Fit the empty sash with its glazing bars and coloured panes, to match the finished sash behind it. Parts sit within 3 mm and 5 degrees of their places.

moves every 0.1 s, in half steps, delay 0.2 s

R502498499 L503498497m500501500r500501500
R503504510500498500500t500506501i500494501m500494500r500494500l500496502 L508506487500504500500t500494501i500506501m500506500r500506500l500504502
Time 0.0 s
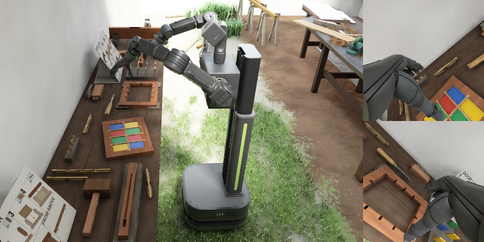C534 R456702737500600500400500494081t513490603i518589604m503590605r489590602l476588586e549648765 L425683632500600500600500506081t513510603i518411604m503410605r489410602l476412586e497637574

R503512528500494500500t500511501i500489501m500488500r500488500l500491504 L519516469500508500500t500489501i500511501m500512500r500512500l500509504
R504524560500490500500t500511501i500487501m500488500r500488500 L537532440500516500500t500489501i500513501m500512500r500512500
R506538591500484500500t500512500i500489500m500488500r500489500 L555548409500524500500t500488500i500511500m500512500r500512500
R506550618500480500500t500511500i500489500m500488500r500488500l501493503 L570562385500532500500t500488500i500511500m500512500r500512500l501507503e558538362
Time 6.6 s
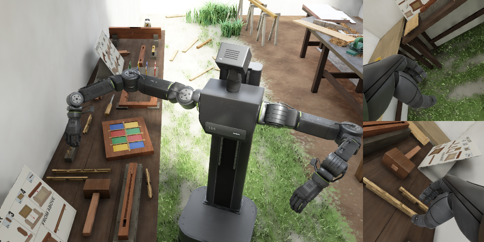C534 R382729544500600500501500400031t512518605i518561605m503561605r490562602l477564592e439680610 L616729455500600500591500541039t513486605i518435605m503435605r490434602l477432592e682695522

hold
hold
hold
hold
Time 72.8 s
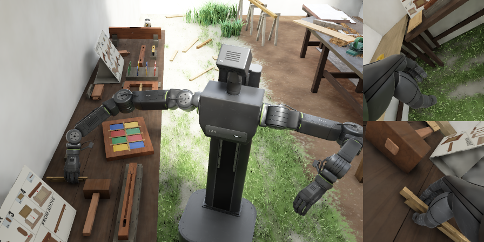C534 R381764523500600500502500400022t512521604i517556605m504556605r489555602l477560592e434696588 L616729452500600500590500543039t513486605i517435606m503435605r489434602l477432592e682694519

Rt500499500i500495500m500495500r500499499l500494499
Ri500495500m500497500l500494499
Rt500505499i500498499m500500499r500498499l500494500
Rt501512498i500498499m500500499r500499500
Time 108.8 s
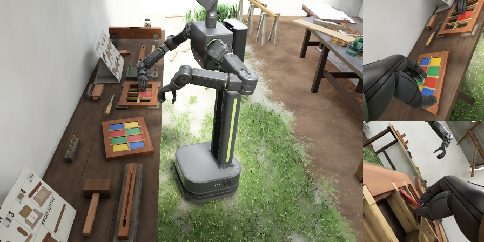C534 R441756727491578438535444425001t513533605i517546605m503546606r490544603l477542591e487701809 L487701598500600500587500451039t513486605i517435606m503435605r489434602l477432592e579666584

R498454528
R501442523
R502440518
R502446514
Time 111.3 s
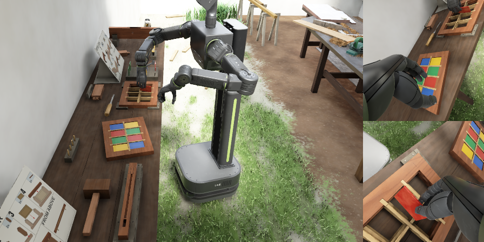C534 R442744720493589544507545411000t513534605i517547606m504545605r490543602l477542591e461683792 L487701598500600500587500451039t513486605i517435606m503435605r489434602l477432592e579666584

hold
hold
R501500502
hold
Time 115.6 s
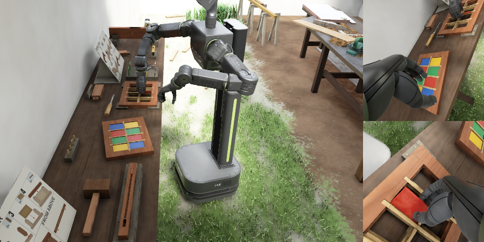C534 R442752722499590543503543410021t512523605i518556606m503556605r490556602l477558591e458675790 L487701598500600500587500451039t513486605i517435606m503435605r489434602l477432592e579666584

R504518505462500500500t500498500i500501500m500501500r500501500l500501500
R501514504468500500500t500494500i500506500m500506500r500505500l500506500
R500510500475500500500t500499500i500500499m500501500r500501500l500501500
R501504496t500494500i500506500m500506500r500506500l500506500
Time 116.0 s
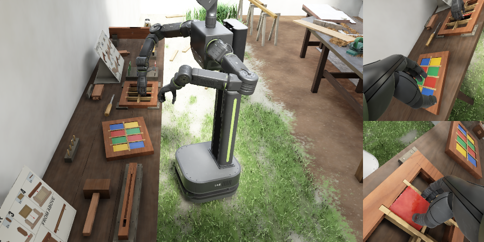C534 R443756721499598522502522402028t512519605i518560606m503560605r490561602l477562591e463678798 L487701599500600500587500451039t513486605i517435606m503435605r489434602l477432592e579666584

R502502493i500504500
R503500495i500504500
hold
hold
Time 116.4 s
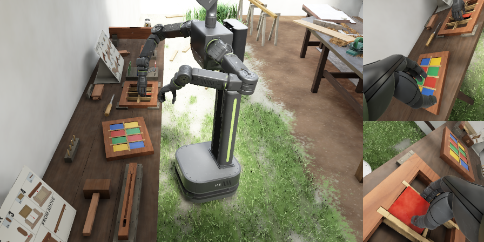C534 R443757721500599511502511401036t512516605i518564606m503564605r490564602l477566591e465680801 L487701599500600500587500451039t513486605i517435606m503435605r489434602l477432592e579666584

hold
R501478502t500504500i500497500m500497500r500497500l500496500
R501454502t500506500i500495500m500495500r500492500l500493500e499476509
R501422502t500506500i500495500m500495500e501464516
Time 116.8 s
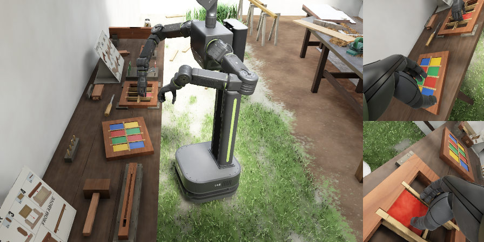C534 R443757720500599511502511401041t512513605i518566605m503566605r490567602l477568591e465680801 L487701599500600500587500451039t513486605i517435606m503435605r489434602l477432592e579666584

R503404501t500505500i500495500m500495500l500494500e502456520
R502408499t500505500i500495500m500495500r500496500e502458518
R503426501t500502500i500499500m500499500
R503454501t501507498i500496499m500498499
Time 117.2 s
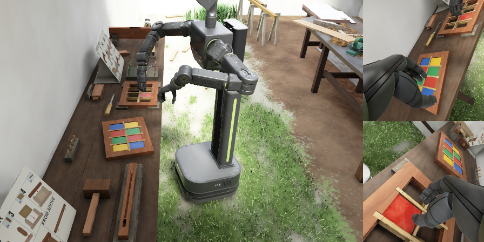C534 R443746720499599511502511401028t512519605i518560605m503560605r490559602l476560591e466675803 L487701599500600500587500451039t513486605i517435606m503435605r489434602l477432592e579666584

Rt500501500i500499500m500499500
Rt500505499i500496500m500498500
Rt500506499i500496500m500498500
Rt500499500i500500501m500499500
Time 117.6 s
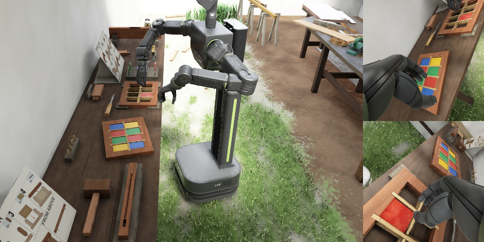C534 R443739720499599511502511401021t513524604i518556605m503558605r490557602l476559591e466671805 L487701599500600500587500451039t513486605i517435606m503435605r489434602l477432592e579666584

Ri500502500
Rt500495501
R503498495496500499500
R507492481487498498500
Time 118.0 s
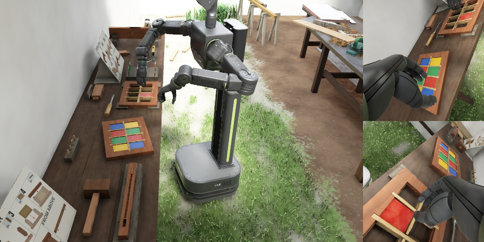C534 R443738720500599511502511401019t513524604i518556606m503556605r490557602l476559591e466671805 L487701599500600500587500451039t513486605i517435606m503435605r489434602l477432592e579666584

R514482460475498493500
R520468439460496492500e506528498
R522450417442498489500e510542499
R516428405427504490500e517554501
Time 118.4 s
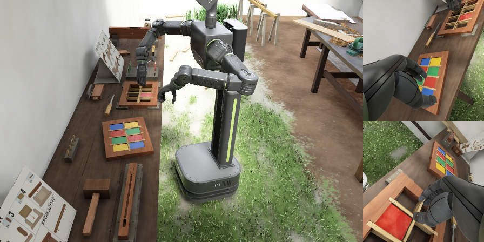C534 R444737716501600503503503400021t513523604i518556605m503556605r490557602l476559591e466672805 L487701599500600500587500451039t513486605i517435606m503435605r489434602l477432592e579666584

R499406399413514490500e521560502
R474386407403528493500e531570505
R442372430398546497500e540576506
R404370468400568496500e552582511
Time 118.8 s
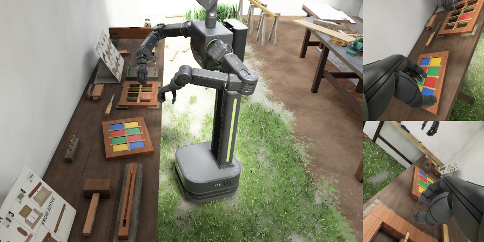C534 R446726700506594466500466406021t513523604i518557605m503556605r490557602l476559591e468678804 L487701598500600500587500451039t513486605i517435606m503435605r489434602l477432592e579666584

R366384520410590495500e563584513
R335418580427612488500
R321468643451626478500e587582522
R331524699474632464500e598576525
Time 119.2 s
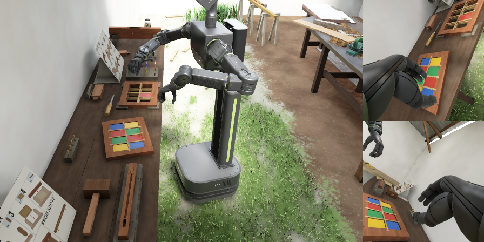C534 R431705693488564424472425441021t513523604i518557605m503556605r490557602l476559591e474689806 L487701598500600500587500451039t513486605i517435606m503435605r489434602l477432592e579666584

R368564731497624457500e605566527
R416588743514608453500e611558525
R467598744530590450500e615546526
R510604740539572445500e615534526
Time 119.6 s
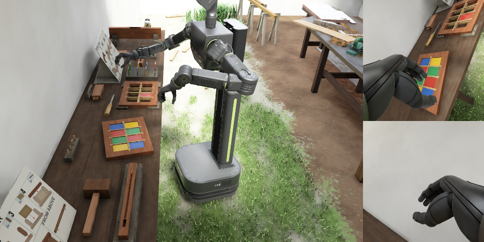C534 R405706722450559437433427485021t513523604i518557605m503556605r490557602l476559591e488701810 L487701599500600501587500451039t513486605i517435606m503435605r489434602l477432592e579666584

R547604731544556442500e615522526
R578596717543540438500e614510527
R599584697541526438500e609500526
R613566674537514440500e600490525
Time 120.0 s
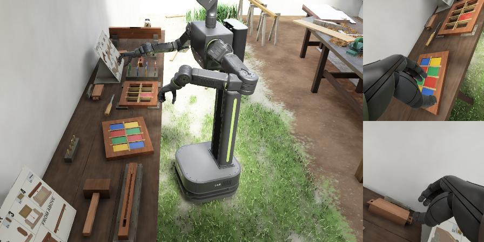C534 R405723759452582470413450503021t513523604i518557605m503556605r490557602l476559591e506706815 L487701599500600500587500451039t513486605i517435606m503435605r489434602l477432592e579666584

R617550649532504443500e589482522
R613534623528498449500e578476519
R604520601524494457500e564474517
R588510579518492465500e553476515
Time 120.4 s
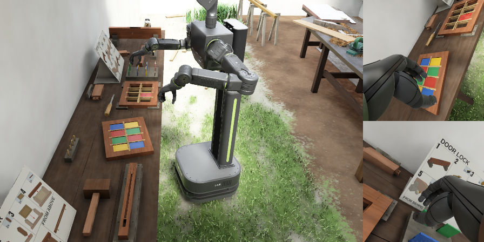C534 R422734787478597490402478504021t513523604i518557605m503556605r490557602l476559591e522705819 L487701599500600500587500451039t513486605i517435606m503435605r489434602l477432592e579666584

R569502558514492472500e540478512
R548500537508494480500
hold
hold
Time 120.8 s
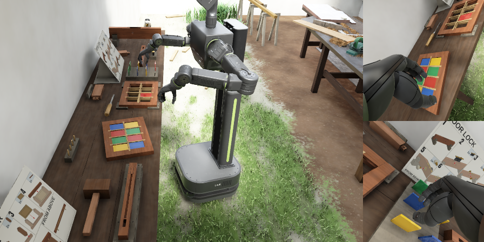C534 R436736799497600499400497499021t513523604i518557605m503556605r490557602l476559591e532702821 L487701599500600500587500451039t513486605i517435606m503435605r489434602l477432592e579666584

hold
hold
R501516502t500502500i500499500m500499500r500499500l500498500
R501532502t500503500r500496500l500495500
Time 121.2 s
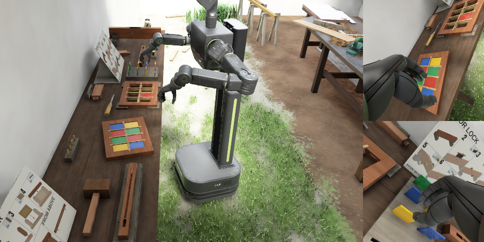C534 R438736801500600500400500498021t513523604i518557605m503556605r490557602l476559591e533701821 L487701599500600500587500451039t513486605i517435606m503435605r489434602l477432592e579666584

R501550502t500507498i500497499
R501556502t500503500i500496500m500496500
R503556501t500502500i500499500m500499500
R503546501t500498501m500499500
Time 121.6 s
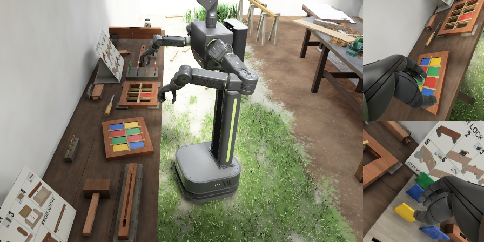C534 R438741801500600500400500498016t513527604i518555605m503555605r490553602l476554591e534702821 L487701599500600500587500451039t513486605i517435606m503435605r489434602l477432592e579666584

R503530501t500499500i500499500m500499500
R502516499t500505499i500497500m500498500
Rt500501500i500501500m500501500
Rt500505499i500499500m500499500r500496500l500496500
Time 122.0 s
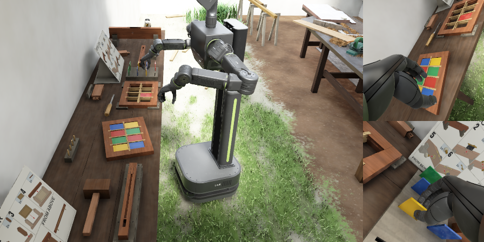C534 R438748801500600500400500498014t513526604i518553605m503553605r490553602l476554591e534704819 L487701599500600500587500451039t513486605i517435606m503435605r489434602l477432592e579666584

Rt500499501i500498500m500498500r500498500l500498500
Rt500502501i500496500m500495500r500495500l501495500
Rt500502501i500495500m500495500r500495500l501495500
Rt500504500i500495500m500495500
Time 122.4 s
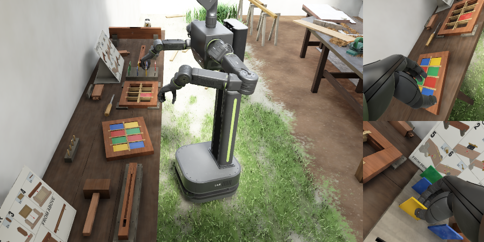C534 R438749801500600500400500498010t513530604i518551605m503552605r490550602l476551591e534704819 L487701599500600500587500451039t513486605i517435606m503435605r489434602l477432592e579666584

Rt500505500i500495500m500495500r500495500l500496500
Rt500505500i500495500m500495500r500496500l500496500
Rt500501500m500497500r500499500
Rt500506497i500498499m500500499r500499499l500497500
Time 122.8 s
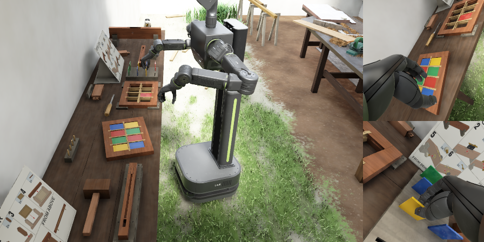C534 R438748801500600500400500498002t513532605i518546606m503546606r490545602l477546592e534704819 L487701599500600500587500451039t513486605i517435606m503435605r489434602l477432592e579666584

Rt501512495i499497498m500499498r500498499
Rr500499499
Ri499495498m500497499l500499500
Rt501510497r500498499
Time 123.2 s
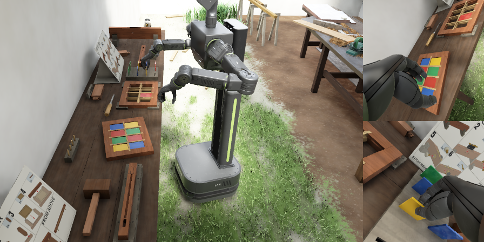C534 R438749801500600500400500498000t513533604i518546605m503546605r489545602l477543592e534704819 L487701599500600500587500451039t513486605i517435606m503435605r489434602l477432592e579666584

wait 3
R501480502
R500458500
R501438496501500496500
R500430481503500489500
